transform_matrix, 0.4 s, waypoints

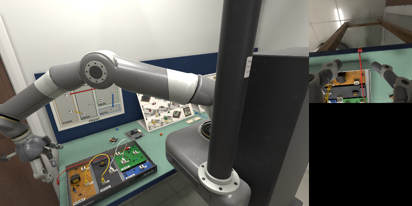R 444 565 896, 2 -23 -97, 99 -11 4, 65, tips 0 -53 176, 30 125 157, 0 35 178, -30 122 159. Base. Camera -227 402 1380, 82 -44 -37, -49 -87 -5
matrix: 0.115 0.993 0.018 0.444 0.967 -0.107 -0.233 0.565 -0.229 0.044 -0.972 0.896; gripper: 0.065; thumb: 0.000 -0.053 0.176; index: 0.030 0.125 0.157; middle: 0.000 0.035 0.178; ring: -0.030 0.122 0.159
base: 0.000 0.000 0.000

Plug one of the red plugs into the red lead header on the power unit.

matrix: -0.015 1.000 0.005 0.444 0.975 0.016 -0.222 0.564 -0.222 0.001 -0.975 0.874; gripper: 0.036; thumb: 0.000 -0.036 0.176; index: 0.030 0.124 0.156; middle: 0.000 0.022 0.178; ring: -0.030 0.125 0.157
